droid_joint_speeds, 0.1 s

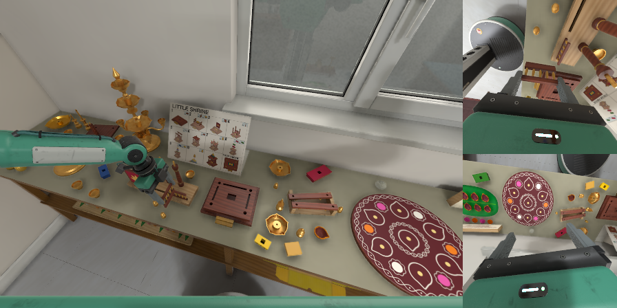R joints 23 117 -17 105 116 -91 6, 393 -589 517, 0 0 -100, 0 100 0, 110. L joints 96 52 -125 109 98 -51 -55, 505 235 175, -7 -26 -96, 97 -25 0, 73. Torso joints 743. Base. Head 0 47. Camera 134 -3 774, 68 0 -73, 0 -100 0

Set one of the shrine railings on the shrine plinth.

[0.00, 0.00, 0.00, 0.00, 0.00, 0.00, 0.00, 0.00, -0.01, 0.00, 0.00, -0.01, 0.00, 0.01, -0.01, 0.43, 0.000, -0.007, -0.265, -0.04, 0.00, 0.00]
